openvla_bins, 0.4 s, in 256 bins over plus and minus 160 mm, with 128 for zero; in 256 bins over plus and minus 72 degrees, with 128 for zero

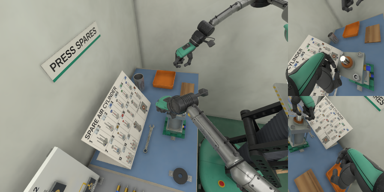R 222 -167 796, 10 67 73, -98 20 -4, 8, tips 17 30 106, 18 64 108, 6 44 74, -10 40 66, -21 39 60. L 115 80 648, 10 67 74, 46 63 -63, 8, tips 18 -31 106, 18 -63 107, 7 -44 69, -10 -40 61, -22 -40 55. Base. Camera 729, -10 -67 -74

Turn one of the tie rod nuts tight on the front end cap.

128 128 128 128 128 128 21 128 128 128 128 128 128 128 128 128 128 128 128 128 128 128 128 129 127 121 83 78 8 127 124 128 128 131 128 127 129 131 128 128 131 129 129 131 128 128 128
